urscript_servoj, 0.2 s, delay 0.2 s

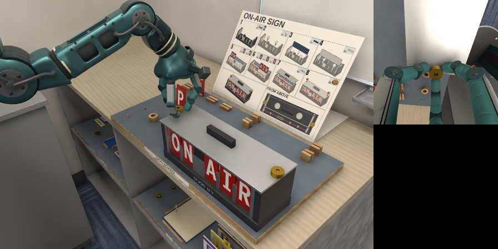R joints -6 16 95 -7 -71 -170, 531 35 153, 0 0 -100, -100 7 0, 26, tips 0 -22 152, 18 11 153, -18 11 153. Torso joints 830. Base. Camera 345 -598 555, 25 78 -57, 94 -35 -6
servoj([-0.1057, 0.2718, 1.6590, -0.1192, -1.2443, -2.9723])
rq_move(210)
set_thumb([0.000, -0.022, 0.152])
set_index([0.018, 0.011, 0.153])
set_middle([-0.018, 0.011, 0.153])
set_torso([0.830])
set_base([0.000, 0.000, 0.0000])

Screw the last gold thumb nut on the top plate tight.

servoj([-0.1309, 0.2790, 1.6478, -0.2301, -1.2680, -2.8068])
rq_move(246)
set_thumb([0.000, -0.013, 0.149])
set_index([0.007, 0.004, 0.148])
set_middle([-0.007, 0.004, 0.148])
set_base([0.000, 0.000, -0.0001])
